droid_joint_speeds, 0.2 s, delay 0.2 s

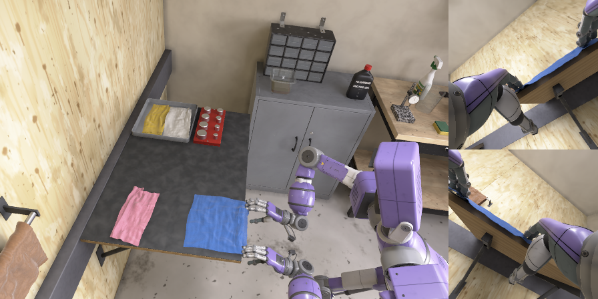R joints -64 134 43 120 -51 -101 129, 551 -181 860, 94 0 -34, 34 -1 94, 88, tips 15 -5 124, 22 98 126, 4 97 125, -13 100 122. L joints 94 25 -108 111 -52 -100 104, 552 14 861, 94 0 -35, -35 0 -94, 89, tips 15 5 124, 21 -98 126, 4 -98 125, -12 -100 122. Torso joints 316. Base. Camera 683 625 1980, 1 -73 -69, -99 -10 9

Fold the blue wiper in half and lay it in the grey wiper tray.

[0.00, 0.00, 0.00, 0.00, 0.00, 0.00, 0.00, 0.12, 0.000, 0.000, 0.000, -0.007, 0.010, -0.007, -0.002, 0.011, 0.000, 0.000, 0.000, 0.000, -0.01, 0.00, -0.01, -0.02, -0.03, 0.00, 0.02, 0.14, 0.000, 0.000, 0.000, 0.000, 0.000, 0.000, -0.001, -0.005, -0.001, 0.000, 0.000, 0.000, 0.000, 0.000, 0.000, 0.00]
